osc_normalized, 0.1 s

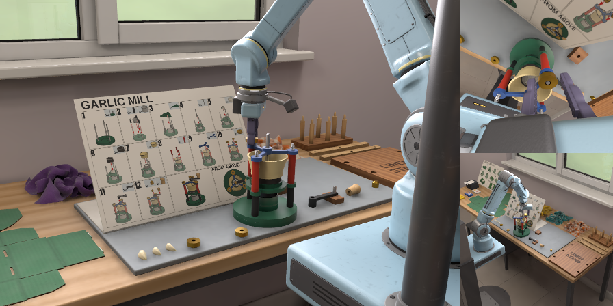R 526 54 947, 0 1 -100, 73 -68 0, 35. Base. Camera -412 693 1252, 81 -50 -29, -52 -85 1

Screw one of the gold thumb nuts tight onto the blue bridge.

[-0.008, -0.021, 0.001, -0.001, 0.000, 0.333, 0.02, 0.000, 0.000, 0.000]
